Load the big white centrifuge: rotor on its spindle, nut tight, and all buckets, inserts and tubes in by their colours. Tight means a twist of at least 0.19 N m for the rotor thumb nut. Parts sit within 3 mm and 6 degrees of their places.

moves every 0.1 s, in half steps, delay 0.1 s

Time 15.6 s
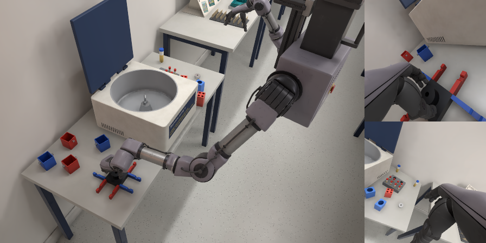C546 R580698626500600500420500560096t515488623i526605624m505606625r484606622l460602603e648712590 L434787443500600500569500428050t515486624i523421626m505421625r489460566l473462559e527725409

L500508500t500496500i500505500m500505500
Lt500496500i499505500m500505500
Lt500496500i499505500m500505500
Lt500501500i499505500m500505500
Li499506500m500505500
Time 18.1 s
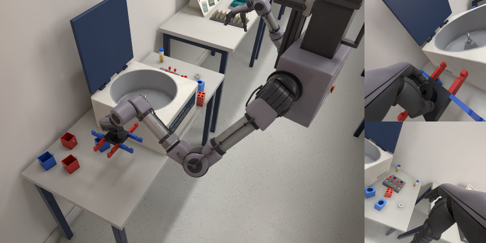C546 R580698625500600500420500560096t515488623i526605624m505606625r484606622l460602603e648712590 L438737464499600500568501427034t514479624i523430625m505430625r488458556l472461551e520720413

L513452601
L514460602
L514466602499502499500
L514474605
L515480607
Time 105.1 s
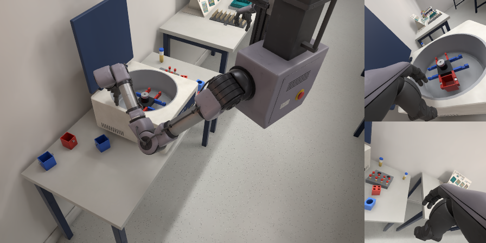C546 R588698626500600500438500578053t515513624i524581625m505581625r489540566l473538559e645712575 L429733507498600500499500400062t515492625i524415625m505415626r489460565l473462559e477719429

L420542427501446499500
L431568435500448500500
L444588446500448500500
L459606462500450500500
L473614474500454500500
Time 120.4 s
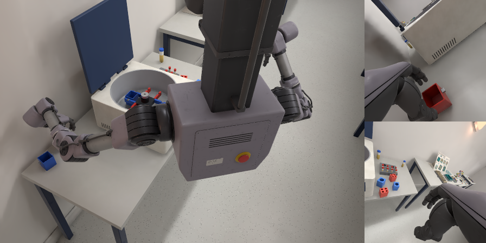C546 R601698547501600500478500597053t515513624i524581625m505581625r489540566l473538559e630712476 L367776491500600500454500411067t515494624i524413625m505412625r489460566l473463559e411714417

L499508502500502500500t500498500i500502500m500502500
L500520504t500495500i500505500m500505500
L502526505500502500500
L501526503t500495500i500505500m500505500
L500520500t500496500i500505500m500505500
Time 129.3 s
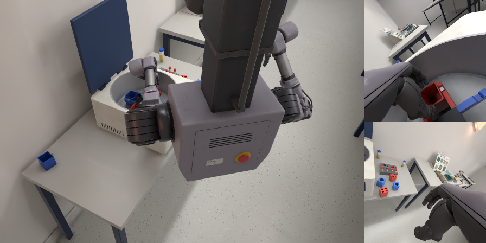C546 R601698547501600500478500597053t515513624i524581625m505581625r489540566l473538559e630712476 L468759564501600499456500410050t514487624i523422625m505422625r488458556l472461551e476712467

L464412465500482500500t501504500
L444420446497478501500m500497500r500501505l500501505
L426436430497474501500r500501505l500501505
L415450421499472502500r500501505
L414466417500472500500
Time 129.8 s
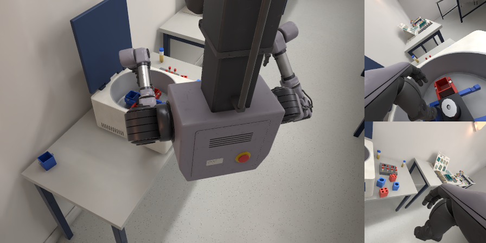C546 R601698547501600500478500597053t515513624i524581625m505581625r489540566l473538559e630712476 L454738551500600500475500403061t515491624i524416625m505415625r489460563l473462558e474719461

L412478416498470499500r500500502l500500501
L411488416498470499500
L409494415497470501500
L411498414497468501500
L411500414500468500500
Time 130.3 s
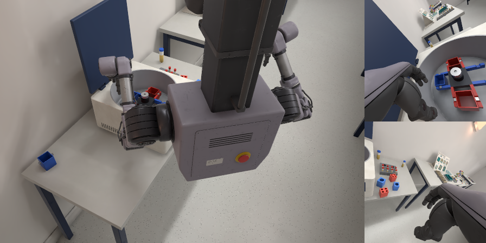C546 R601698547500600500478500597053t515513624i524581625m505581625r489540566l473538559e630712476 L430733528500600500504500400061t515492624i524416625m505415625r489460566l473462559e458730446

L412504416500470500500
L409508415500472500500
L409512415500472500500
L412514416500474500500
L417514420500478500500
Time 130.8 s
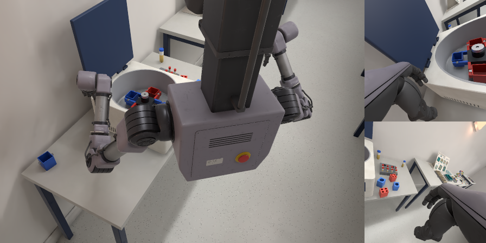C546 R601698547500600500478500597053t515513624i524581625m505581625r489540566l473538559e630712476 L403735502500600500533500406061t515492624i524416625m505415625r489460566l473462559e424728410

L426512430500482500500
L445510448500486500500
L464508466500492500500
L484504485
L495500496
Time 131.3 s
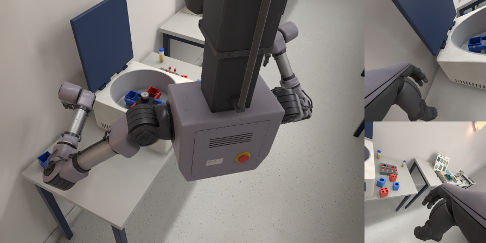C546 R601698547500600500478500597053t515513624i524581625m505581625r489540566l473538559e630712476 L390738490500600500543500410061t515492624i524416625m505415625r489460566l473462559e407711389

hold
hold
hold
R500490500e500490500 L500492500e500492500
R500474500e500476500 L500476500e500476500
R500460500e499462502 L500460500e498460499
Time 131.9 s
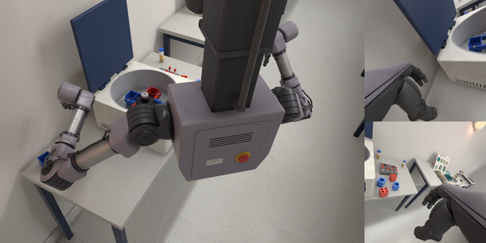C546 R601697547501600500478500597053t515513624i524581625m505581625r489540566l473538559e630712476 L390737489500600500543500410061t515492624i524415625m505415625r489460566l473462559e406709387

R500450500e498456506 L500450500e494450500
R500452500e498456506 L500452500e496452500
R500462500e497460501 L500460500e500460500
R500462500e500460500 L500460500e500460500
R500462500e501462498 L500462500e500462500
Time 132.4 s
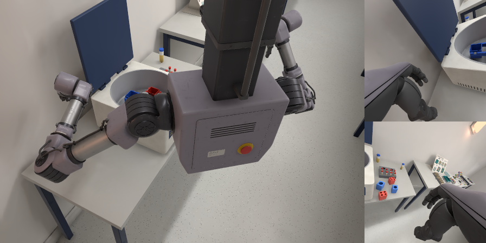C546 R601685547501600500478500597053t515513624i524581625m505581625r489540566l473538559e629700477 L390725490500600500543500410061t515492624i524415625m505415625r489460566l473462559e405697387

R500466500e501464496 L498466499e504466501
R500480500e504472491 L500480500e508478501
L501494498
hold
L500500500
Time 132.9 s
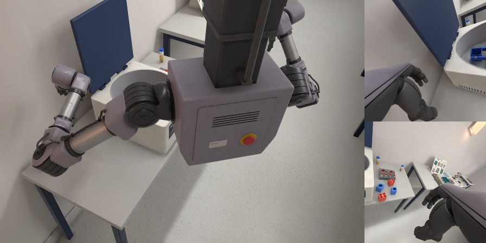C546 R601678547501600500478500597053t515513624i524581625m505581625r489540566l473538559e630692476 L390718489500600500543500410061t515492624i524415625m505415625r489460566l473462559e406689387

hold
hold
B496498496
B485493483
B471487466
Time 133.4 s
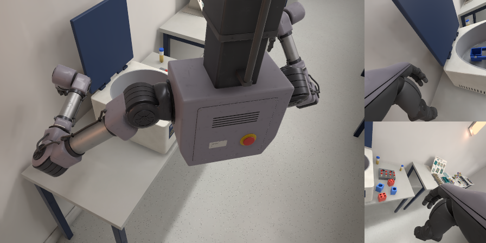C546 R603678545500600500479500598053t515513624i524581625m505581625r489540566l473538559e633693472 L391718490500600500542500409061t515492624i524415625m505415625r489460566l473462559e407690388

B460483454
B457482452
B462484458
B475490472
B490496488
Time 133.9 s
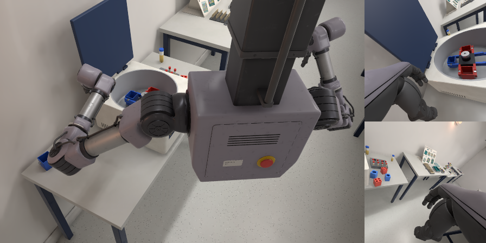C546 R636678516501600500493500600053t515513624i524581625m505581625r489540566l473538559e653692442 L419718492500600500529500404061t515492624i524416625m505415625r489460566l473462559e418690390

hold
hold
hold
hold
hold
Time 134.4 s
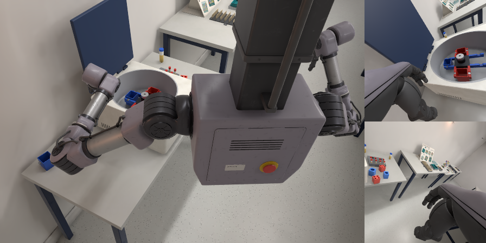C546 R639678512501600500495500600053t515513624i524581625m505581625r489540566l473538559e655693438 L421718493500600500527500404061t515492624i524415625m505415625r489460566l473462559e419690390

L496500499
L483508493500496502500t500503500i500497500m500497500
L464516485497492504500
L439526478491486506500
L418538472486478509500t500501500
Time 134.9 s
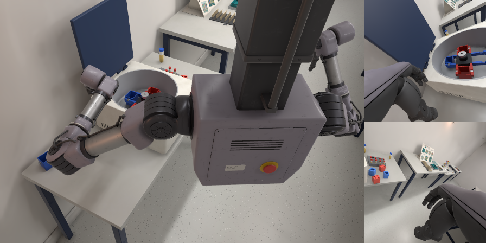C546 R639678512501600500495500600053t515513624i524581625m505581625r489540566l473538559e655692438 L416720491498600498531499405066t515494624i524413625m505413625r489460566l473462559e416684387

L407548467488472510500
L401552464490472510500
L396556461490470508500
L396556459495470507500
L398560457499474504500
